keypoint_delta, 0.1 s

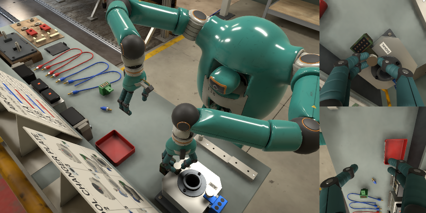R -63 617 613, 0 100 0, -67 0 -75, 69, tips 0 -44 146, 12 43 147, -12 43 147. L 85 689 405, 1 100 -1, 100 -1 4, 17, tips 0 18 145, 12 -16 146, -12 -16 146. Base. Camera 803, 3 72 70, 100 -4 0

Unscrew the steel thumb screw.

R500500500503499503497499497t500500500i500500500m500500500 L500500500484500500516500500t500474487i500520491m500519491 B500500500
